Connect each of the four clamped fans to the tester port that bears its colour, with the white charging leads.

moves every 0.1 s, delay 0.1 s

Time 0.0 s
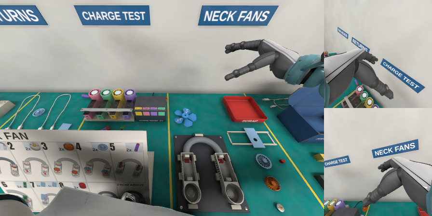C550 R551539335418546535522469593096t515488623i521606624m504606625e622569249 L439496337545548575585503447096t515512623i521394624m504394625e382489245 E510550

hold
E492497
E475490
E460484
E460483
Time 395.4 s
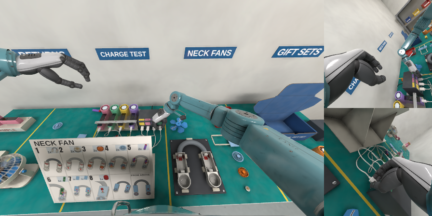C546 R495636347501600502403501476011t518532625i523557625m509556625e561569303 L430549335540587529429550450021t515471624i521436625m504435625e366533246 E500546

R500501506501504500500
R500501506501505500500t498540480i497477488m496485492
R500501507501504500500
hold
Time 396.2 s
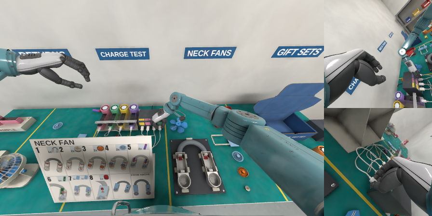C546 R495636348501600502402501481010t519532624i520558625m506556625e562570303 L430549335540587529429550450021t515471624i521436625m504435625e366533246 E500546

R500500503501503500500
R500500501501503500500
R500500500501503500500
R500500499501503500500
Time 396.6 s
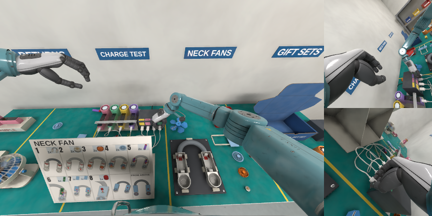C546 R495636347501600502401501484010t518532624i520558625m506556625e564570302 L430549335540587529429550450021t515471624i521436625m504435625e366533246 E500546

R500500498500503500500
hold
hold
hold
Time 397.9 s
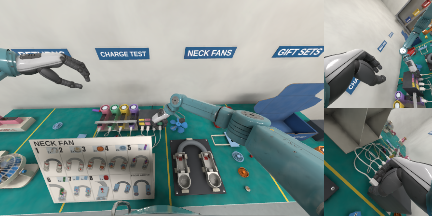C546 R495636346501600503401501487019t516523625i520558626m505557626e566570302 L430550335540587529429550450021t515471624i521436625m504435625e366533246 E500546

Ri500499500
Rm500499499
Rt500501500
hold
R500497499
R500493499m500499500
R499489498500500501500i500499500m500499500
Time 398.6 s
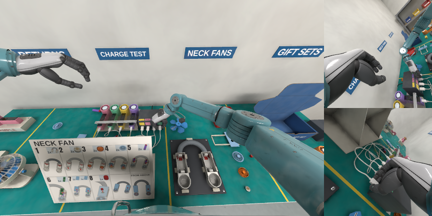C546 R495635346501600503401502487017t516526624i520558626m505557626e567569302 L430550335540587529429550450021t515471624i521436625m504435625e366533246 E500546

R497487497500501503500i500501500
R493486495501502505500i500501500
R488487495501503507500t500499500e509498500
R482493496500503508500
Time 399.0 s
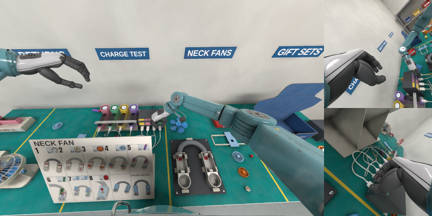C546 R493630345496600504401496489017t516526624i520558626m505556626e570569302 L430549335540587529429550450021t515471624i521436625m504435625e366533246 E500546

R477499498500503508500t499499500
R475503498500503508500
R477503499501503507500
R483506501
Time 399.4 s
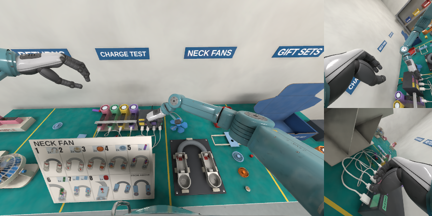C546 R482629343484599504401484494018t516525624i520558626m505556626e567572301 L430549335540587529429550450021t515471624i521436625m504435625e366533246 E500546

R487507502
R493505501
hold
hold
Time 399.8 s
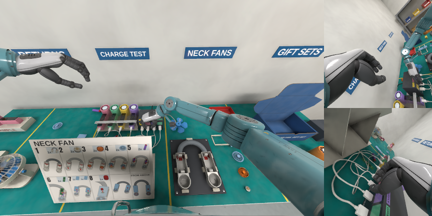C546 R479631344483598504402483494018t516525624i520558626m505556626e563573301 L430549335540587529429550450021t515471624i521436625m504435625e366533246 E500546

Rt500504500i501506500m499508500
hold
hold
Ri501502500
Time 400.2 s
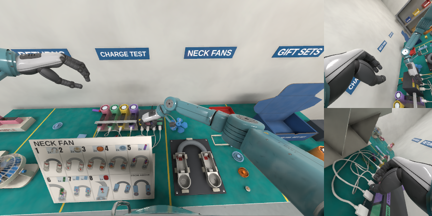C546 R479631344483598505402483494020t516528624i520563626m505563626e563573301 L430549335540587529429550450021t515471624i521436625m504435625e366533246 E500546

R500501501
R500503502500501501500
R499506503
R500507502
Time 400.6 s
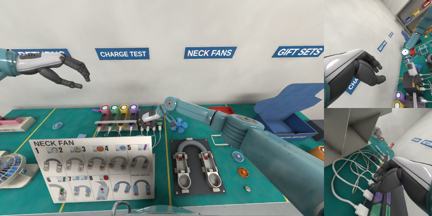C546 R479632344482598505402482495021t516529624i521564626m504564626e562574300 L430549335540587529429550450021t515471624i521436625m504435625e366533246 E500546

R500506502
R500506501
R500506500
R500506500m500500499
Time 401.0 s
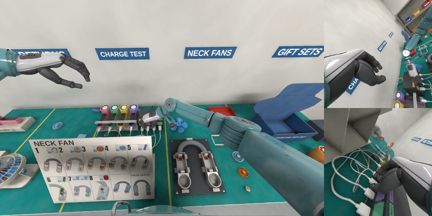C546 R478635345482598505402482495021t516529624i521564626m504564626e561575300 L430549335540587529429550450021t515471624i521436625m504435625e366533246 E500546

R500506500
Rt499499500
hold
hold
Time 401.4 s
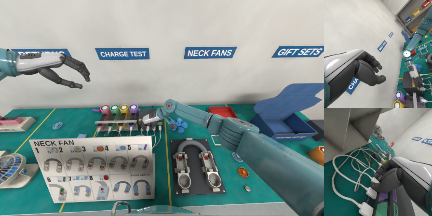C546 R478636345482598505402482495018t515531624i521564626m504564625e560576299 L430549335540587529429550450021t515471624i521436625m504435625e366533246 E500546

R500501501500500495500t500503501i500494500m500496501
R499500501500500491500
R498499501500500493500i500499499m500495500
Rt500504499i500496499m500499499
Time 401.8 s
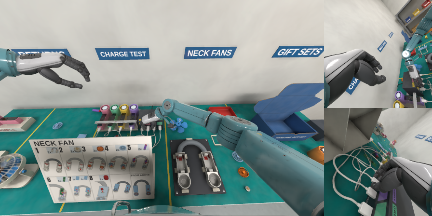C546 R478636345491599505401491495015t515532625i521562626m505562626e557573301 L430549335540587529429550450021t515471624i521436625m504435625e366533246 E500546

Rt501513495i499491497m500497498
Rt502521492i499485495m500494497
R500500500t502523491i499484494m500492497
Ri499483494
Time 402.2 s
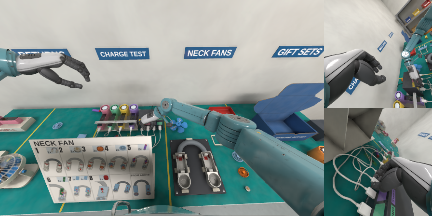C546 R478637345491599505401491495012t515534624i521561626m505561625e557573301 L430549335540587529429550450021t515471624i521436625m504435625e366533246 E500546

Rm500492497
R500500500
hold
hold
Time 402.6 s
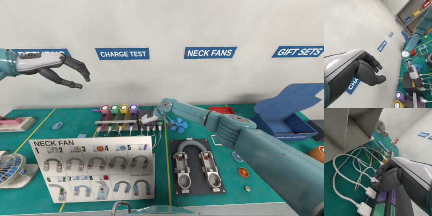C546 R478636345491599505401491495012t515534624i522560626m504561625e557573301 L430549335540587529429550450021t515471624i521436625m504435625e366533246 E500546

R500500501t504530486i498480491m500490495
R500500503499499500500t504532485i498479491
R500500504m500489495
R501499505i501477490
R501499506500499500500
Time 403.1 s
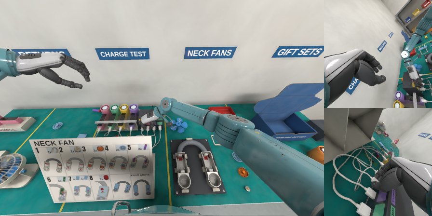C546 R478637345491600503401491494011t516535624i518561626m504560625e555573301 L430549335540587529429550450021t515471624i521436625m504435625e366533246 E500546

R501499507
R501499507500500500500
hold
Rt501531485m501491496
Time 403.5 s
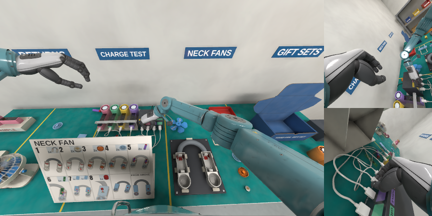C546 R478636346491600502401491492011t517535624i516560625m504560625e553573301 L430549335540587529429550450021t515471624i521436625m504435625e366533246 E500546

hold
hold
R502500507501500500500t500531486
R502500507501498500500
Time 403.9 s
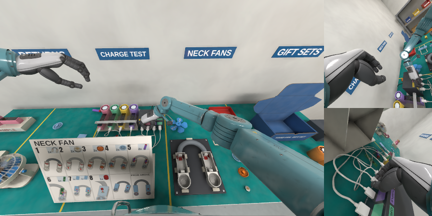C546 R478636346491600502401491491011t517535624i516560625m505560625e553572301 L430549335540587529429550450021t515471624i521436625m504435625e366533246 E500546

R502500507501497500500
R502499507501497500500t499531486i503476490
hold
hold
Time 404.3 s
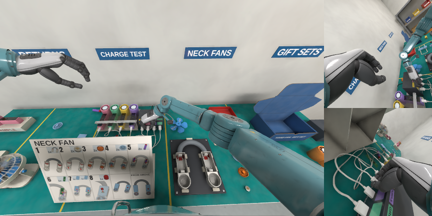C546 R478636346491600502401491487011t517535624i521560626m505560625e551572301 L430549335540587529429550450021t515471624i521436625m504435625e366533246 E500546

R501500505t497531485i496480491
Ri494482492
hold
Ri498479491
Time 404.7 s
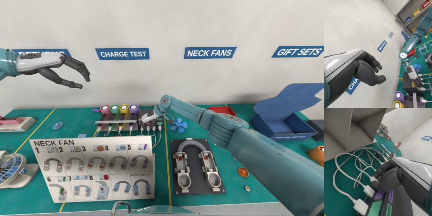C546 R478636346491600502401491487011t517535624i520561626m505560625e551572301 L430549335540587529429550450021t515471624i521436625m504435625e366533246 E500546

Ri500477490
hold
R501500504501502500500
R501500501501503500500t497531485i494481492
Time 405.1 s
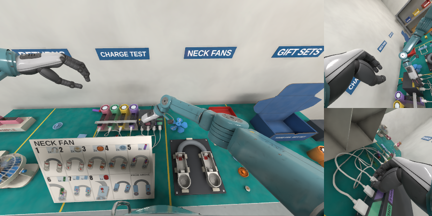C546 R478636346491600502401491487011t517534624i528559626m506560625e551572301 L430549335540587529429550450021t515471624i521436625m504435625e366533246 E500546

R501500499500504500500
R500500498500503500500
hold
Ri495480491m500489495
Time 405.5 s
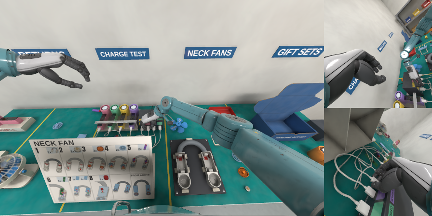C546 R478636345491600503401491492011t514535624i524560626m505561625e555573301 L430549335540587529429550450021t515471624i521436625m504435625e366533246 E500546

hold
R499499500
R500499501t502531486i500478490
hold
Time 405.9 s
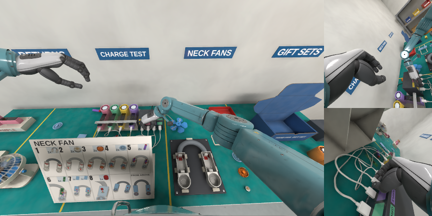C546 R478636345491600502401491491011t513535624i517560625m505561625e555573301 L430549335540587529429550450021t515471624i521436625m504435625e366533246 E500546

hold
R500500503i504477490
R500500504
R500500505
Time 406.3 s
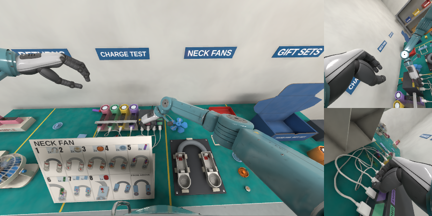C546 R478636345491600502401491491011t513534624i520560625m505561625e554573301 L430549335540587529429550450021t515471624i521436625m504435625e366533246 E500546

R500499504i497480491
hold
hold
R500500504i501478490
